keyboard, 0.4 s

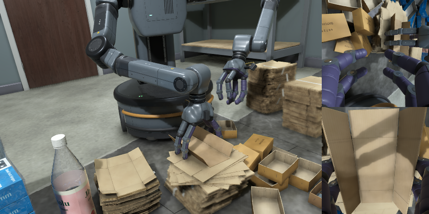R 102 463 786, 0 100 0, 88 0 48, 143, tips 22 -83 178, 22 79 178, -22 78 178, -22 -79 178. L 262 353 967, -35 77 -53, -70 -59 -40, 35, tips 22 27 175, 22 -27 176, -22 -27 176, -22 27 176. Camera 636, -3 35 94, 100 9 0

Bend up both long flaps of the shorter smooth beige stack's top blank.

R> x6 thumb 0 2 0 index 0 -2 0 middle 0 -1 -1 ring 0 1 -1
